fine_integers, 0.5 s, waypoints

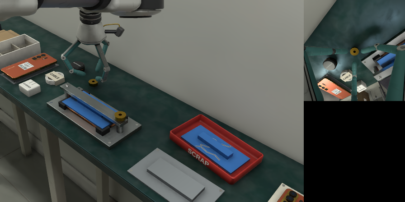R 552 128 15, 0 1 -100, -94 -34 0, 43, tips 0 -28 168, 24 14 168, -24 14 168. Base. Camera -36 -615 623, 62 53 -58, 68 -73 6
55204,12846,1464,-25678,18040,63,4304,0,-2754,16774,2442,1419,16802,-2431,1384,16781,0,0,0

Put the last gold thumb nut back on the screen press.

55197,12802,-1757,-25673,18049,62,4272,0,-2757,16769,2445,1430,16793,-2403,1408,16797,8,10,0
